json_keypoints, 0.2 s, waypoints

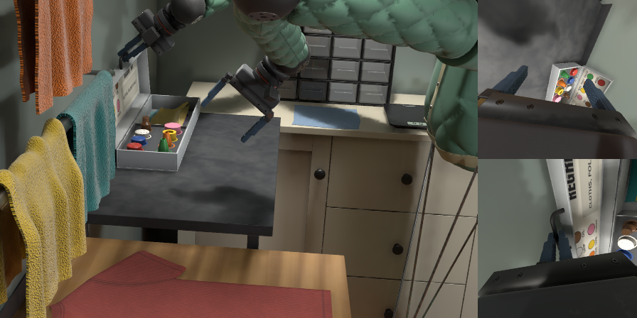R 923 -204 220, 77 2 -64, -64 -1 -77, 8. L 631 62 155, 64 1 -77, 77 1 64, 110. Base. Camera 476 1702 708, 7 -93 -37, -100 -9 4
{"right": {"points": [830.2, -205.8, 296.8, 931.6, -203.8, 231.2, 913.8, -204.0, 209.6]}, "left": {"points": [554.5, 60.8, 246.8, 681.2, 62.3, 196.3, 581.6, 61.2, 113.0]}, "base": [0.0, 0.0, 0.000]}

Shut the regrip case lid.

{"right": {"points": [820.3, -206.6, 296.9, 921.5, -204.6, 231.0, 903.9, -205.0, 209.8]}, "left": {"points": [554.2, 61.5, 247.3, 680.9, 63.0, 196.9, 581.3, 61.8, 113.6]}, "base": [0.0, 0.1, 0.000]}
